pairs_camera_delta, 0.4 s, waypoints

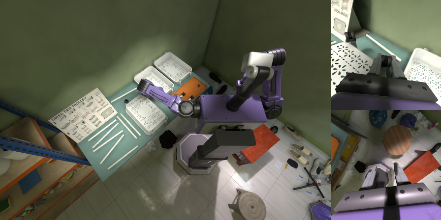R 625 -182 1289, 2 27 96, 100 0 -2, 44. L -236 -170 1371, -89 -7 46, 29 -86 42, 26. Base. Camera 1259, -2 -44 -90

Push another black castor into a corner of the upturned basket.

R: position x=-2 y=-2 z=+1 rotation rx=-0.1 ry=+0.1 rz=-0.1 | L: position x=+0 y=+1 z=+2 rotation rx=-0.4 ry=+1.2 rz=-0.6 grip=+18 | base forward=+0 left=+0 turn_left=+0.0
